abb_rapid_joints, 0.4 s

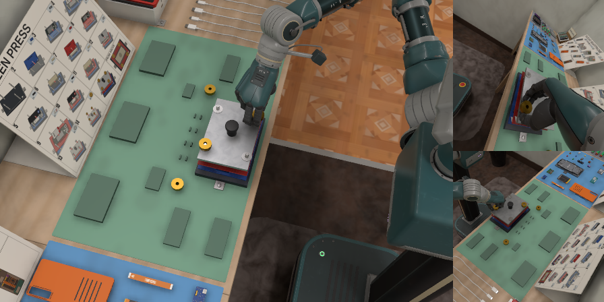R joints 125 68 -121 120 -58 55 144, 425 -152 89, 0 0 -100, 24 97 0, 27, tips 14 25 125, 24 67 126, 6 66 125, -10 43 56, -22 42 51. Torso joints 590. Base. Camera 351 498 1051, 11 -48 -87, -97 -26 2
MoveAbsJ [125.2,68.2,-120.5,119.6,-57.8,54.7,144.3], vmax, fine, tool0;
g_MoveTo 26.7;
Set_thumb [14.4,24.8,124.8];
Set_index [24.3,67.0,126.0];
Set_middle [6.3,65.9,125.4];
Set_ring [-10.2,43.1,56.1];
Set_little [-22.2,41.6,50.8];
Set_torso [589.9];
Set_base [0.0,0.0,0.0];

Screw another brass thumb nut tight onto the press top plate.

MoveAbsJ [113.2,55.0,-110.5,102.7,-41.0,81.8,94.6], vmax, fine, tool0;
g_MoveTo 38.2;
Set_thumb [14.4,19.8,124.8];
Set_index [24.3,72.9,126.1];
Set_middle [6.4,73.3,125.4];
Set_ring [-10.2,40.9,63.4];
Set_little [-21.1,39.4,57.1];
Set_base [0.2,0.0,0.0];
